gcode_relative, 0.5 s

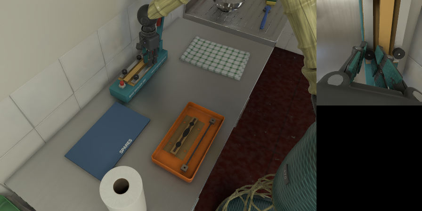R 761 -471 89, -1 0 -100, 80 -60 0, 22. Base. Camera 519 366 832, 15 -60 -78, -97 -23 -1

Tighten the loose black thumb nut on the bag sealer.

G91 G1 X-0.1 Y-0.5 Z-1.0 A-0.1 B0.1 C-2.8 S15.2
M100 (base) 0.1 0.0 0.0
